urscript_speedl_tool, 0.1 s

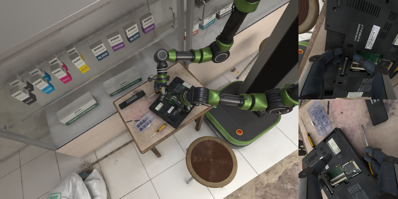R -104 900 517, -27 91 -31, -30 23 93, 80, tips 0 -49 146, 12 48 147, -12 48 147. L 29 944 432, -14 99 4, -84 -14 53, 25, tips 0 20 143, 12 -21 146, -12 -24 146. Camera 1608, -16 87 46, 98 18 0

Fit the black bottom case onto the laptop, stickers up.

speedl(in_tool([0.000, 0.000, 0.000, 0.00, 0.00, 0.00]), a=5) # right
rq_move(93) # right
set_thumb([0.000, 0.000, 0.000]) # right
set_index([0.000, 0.000, 0.000]) # right
set_middle([0.000, 0.000, 0.000]) # right
speedl(in_tool([0.000, 0.000, 0.000, 0.00, 0.00, 0.00]), a=5) # left
rq_move(233) # left
set_thumb([0.000, 0.000, 0.000]) # left
set_index([0.000, 0.000, 0.000]) # left
set_middle([0.000, 0.000, 0.000]) # left
